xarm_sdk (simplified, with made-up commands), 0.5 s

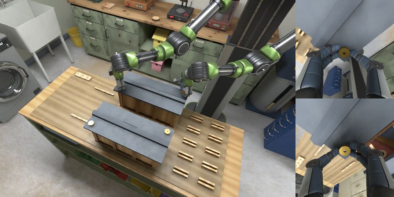R 565 -636 216, 1 1 -100, 66 75 1, 23, tips 0 -22 144, 12 19 146, -12 18 146. L 444 -275 216, 0 1 -100, -78 -63 -1, 23, tips 0 21 144, 12 -19 146, -12 -19 146. Base. Camera 1113 -236 936, -58 -23 -78, -41 91 4
right.set_servo_cartesian([565.2, -635.9, 215.6, 179.6, 0.0, 138.9])
right.set_gripper_position(157)
right.move_thumb(0.0, -21.7, 144.4)
right.move_index(11.5, 19.1, 145.9)
right.move_middle(-11.5, 18.3, 145.8)
left.set_servo_cartesian([443.7, -275.5, 216.2, -179.5, 0.3, -51.2])
left.set_gripper_position(156)
left.move_thumb(0.0, 21.3, 144.2)
left.move_index(11.5, -18.7, 145.9)
left.move_middle(-11.5, -19.2, 146.3)
base.move(0.0, 0.0, 0.0)

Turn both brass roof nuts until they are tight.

right.set_servo_cartesian([564.1, -635.2, 216.2, 179.9, 0.0, 208.3])
right.set_gripper_position(150)
right.move_thumb(0.0, -20.6, 144.1)
right.move_index(11.5, 18.8, 145.8)
right.move_middle(-11.5, 18.5, 145.7)
left.set_servo_cartesian([444.6, -274.9, 217.3, -179.8, -0.3, 18.2])
left.set_gripper_position(153)
left.move_thumb(0.0, 21.2, 144.0)
left.move_index(11.5, -19.2, 145.9)
left.move_middle(-11.5, -19.1, 146.0)
base.move(0.1, -0.1, 0.0)
